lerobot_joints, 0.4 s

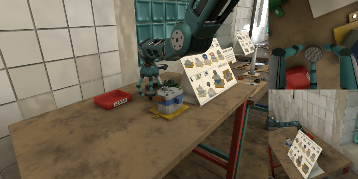R joints 14 31 57 -25 -56 -140, 582 -169 42, 0 0 -100, -68 73 0, 70, tips 0 -43 152, 38 22 152, -38 22 152. Torso joints 811. Base. Camera 4 360 346, 76 -56 -34, -61 -79 -8
{"j1.pos": 14.5, "j2.pos": 31.5, "j3.pos": 57.3, "j4.pos": -24.5, "j5.pos": -56.2, "j6.pos": -139.8, "grip.pos": 47, "thumb_x.pos": 0.0, "thumb_y.pos": -43.1, "thumb_z.pos": 152.0, "index_x.pos": 37.6, "index_y.pos": 21.7, "index_z.pos": 152.2, "middle_x.pos": -37.8, "middle_y.pos": 21.8, "middle_z.pos": 152.5, "t1.pos": 811.2, "forward.pos": 0.0, "left.pos": 0.0, "turn_left.pos": 0.0}

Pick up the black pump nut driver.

{"j1.pos": 14.5, "j2.pos": 31.0, "j3.pos": 64.3, "j4.pos": -23.0, "j5.pos": -62.1, "j6.pos": -142.8, "grip.pos": 48, "thumb_x.pos": 0.0, "thumb_y.pos": -43.9, "thumb_z.pos": 152.0, "index_x.pos": 38.6, "index_y.pos": 21.7, "index_z.pos": 152.2, "middle_x.pos": -38.4, "middle_y.pos": 22.2, "middle_z.pos": 152.6, "t1.pos": 811.2, "forward.pos": 0.0, "left.pos": 0.0, "turn_left.pos": 0.0}
